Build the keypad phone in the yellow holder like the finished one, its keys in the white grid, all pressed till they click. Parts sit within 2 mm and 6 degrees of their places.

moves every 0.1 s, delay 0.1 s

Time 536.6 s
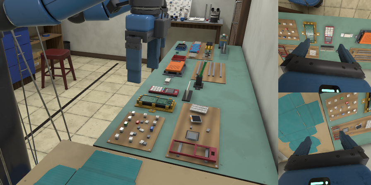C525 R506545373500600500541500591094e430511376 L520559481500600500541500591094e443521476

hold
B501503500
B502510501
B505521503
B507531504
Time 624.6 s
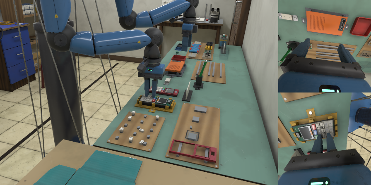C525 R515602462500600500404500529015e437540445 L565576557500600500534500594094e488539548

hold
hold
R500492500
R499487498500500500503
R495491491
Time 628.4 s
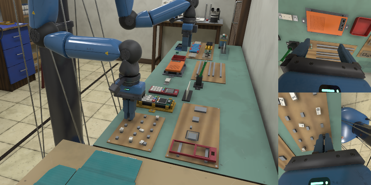C525 R496605423500600500405500531009e421539450 L565576557500600500534500594094e488539548

R505485507
R509489515
R517493525
R524496534
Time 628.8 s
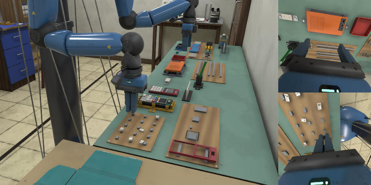C525 R498599426500600500405500531009e421539449 L565576557500600500534500594094e488539548

R526498539
R526500541501499500500
R525500538
R522501534
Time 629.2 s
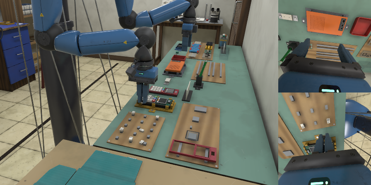C525 R508598443500600499405500530009e428540445 L565576557500600500534500594094e488539548

R516502525
R511502515
R506502508
R503501505
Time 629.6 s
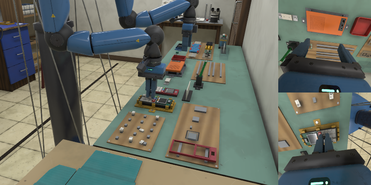C525 R515599455500600500405500530009e436540445 L565577557500600500534500594094e488539548

hold
hold
R500500500
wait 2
R500502499
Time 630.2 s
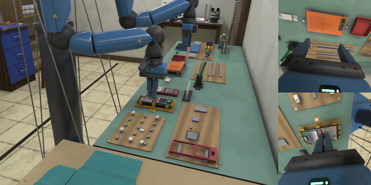C525 R516599456500600500405500530009e437540445 L565576557500600500534500594094e488539548

R500505499500499500500
R500505500
R500503500500500500505
hold
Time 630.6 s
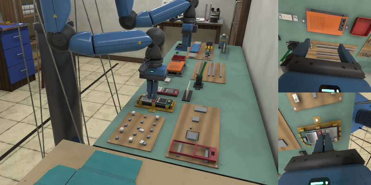C525 R516601456500600500404500529009e437540445 L565576557500600500534500594094e488539548

hold
hold
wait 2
R500498500
R499495500
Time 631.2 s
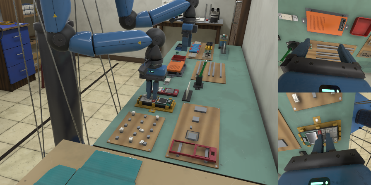C525 R516601456500600500404500529014e437540445 L565576557500600500534500594094e488539548

R494496502
R490499503
R493503502
R498506501
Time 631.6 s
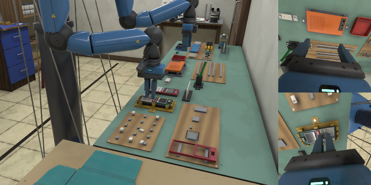C525 R514600456500600500404500529014e435540444 L565577557500600500534500594094e488539548

R500509501
R500511500
hold
R499511500
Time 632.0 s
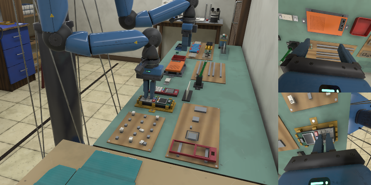C525 R514601457501600500404501529014e435540444 L564576557500600500534500594094e488539548

hold
hold
R499500500
R499491499501500501504
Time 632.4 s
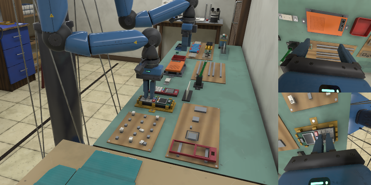C525 R514601457501600499404501529014e434540444 L564576557500600500534500594094e488539548

R498490490
R494495480500499500500
R490498467
R488499456500499500500
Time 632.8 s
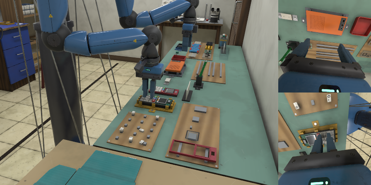C525 R512599452500600500404500529018e433540444 L565577557500600500534500594094e488539548

R487500451500499500500
R487500449500498500500
R487500449
R486500450499499500500
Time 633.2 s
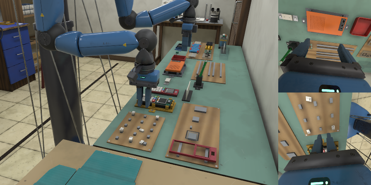C525 R507598431500600501404500527018e429540446 L565576557500600500534500594094e488539548

R486500450499499500500
R487500450499499500500
R488500452499499501500
R489501456499499501500
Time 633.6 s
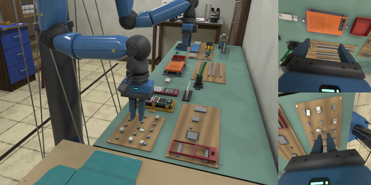C525 R502598409501600501403500525018e432540447 L565576557500600500534500594094e488539548

R491503467499499500500
R494504479
R497503488
R499502493
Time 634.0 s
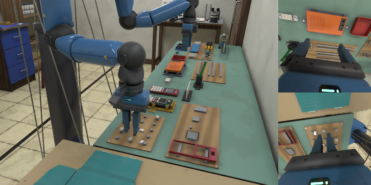C525 R498600394500600501403500524018e436540445 L565576557500600500534500594094e488539548

hold
hold
hold
hold
hold
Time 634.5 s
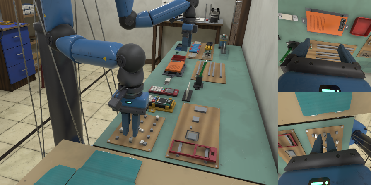C525 R498600392500600500403500524018e437540444 L565576557500600500534500594094e488539548

R499506500
R499511501500499500500
R500510501
R500506500
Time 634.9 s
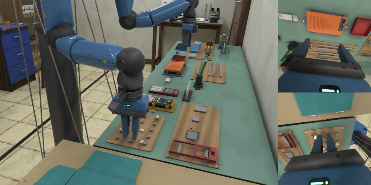C525 R498603393500600500403500523018e437540444 L565576557500600500534500594094e488539548

R500503500
hold
hold
R500499500500500500490
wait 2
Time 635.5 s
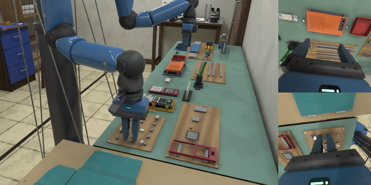C525 R498605393500600500403500523018e437540444 L565576557500600500534500594094e488539548

hold
hold
hold
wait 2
R500492500
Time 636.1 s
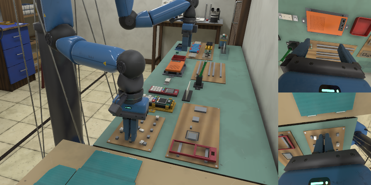C525 R498604393500600500403500523009e437540444 L565576557500600500534500594094e488539548

R500485501
R503485510
R506489521
R511494534500501500500
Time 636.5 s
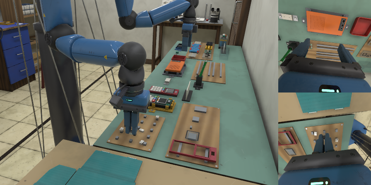C525 R499599396500600500403500523009e437540445 L565576557500600500534500594094e488539548

R514497545500502500500
R516499551
R517500552500501500500
R516500552500502500500
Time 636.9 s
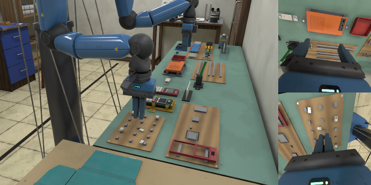C525 R505598416500600499403500525009e432540447 L565576557500600500534500594094e488539548

R517500552
R517500552501502499500
R517500552
R516500550501502500500
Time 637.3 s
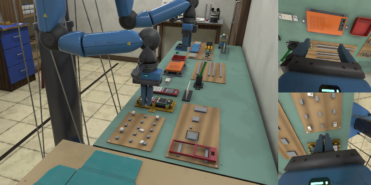C525 R511598439500600499404500528009e431540445 L565576557500600500534500594094e488539548

R515501547
R512502536
R508503523
R505502513
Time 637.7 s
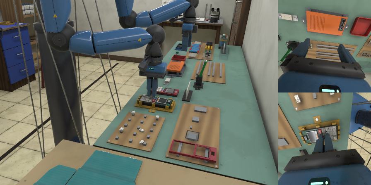C525 R517599457500600499404500529009e437540445 L565577557500600500534500594094e488539548

R503501507
hold
hold
hold
hold
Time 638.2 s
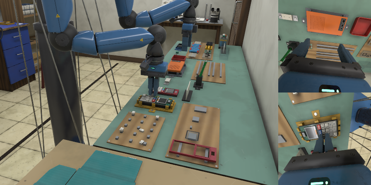C525 R518599460500600500404500529009e439540445 L565576557500600500534500594094e488539548

hold
R500503500500501500500
R500505500
R500504500
R500503500500500500505
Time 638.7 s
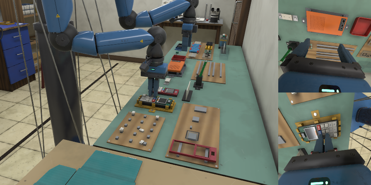C525 R518601460500600500405500530009e439540445 L565576557500600500534500594094e488539548

hold
hold
hold
hold
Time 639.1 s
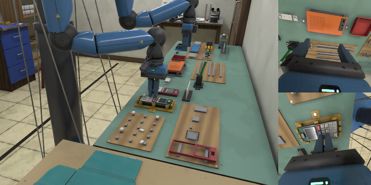C525 R518601460500600500405500530014e439540445 L565576557500600500534500594094e488539548

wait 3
R500498500
R499495501
R494496502
R490499503
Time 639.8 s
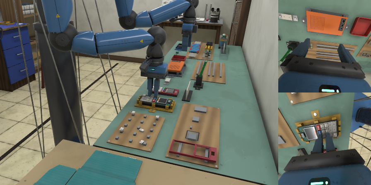C525 R517600460500600500405500530014e439540445 L565576557500600500534500594094e488539548

R493503502
R497506501
R499509500
R500511500
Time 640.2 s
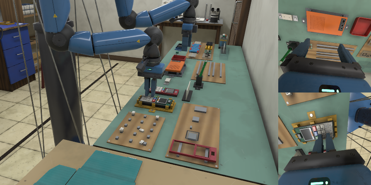C525 R515601461500600500405500530014e437540445 L564576557500600500534500594094e488539548

R500511500
hold
R500510500501500501500
hold
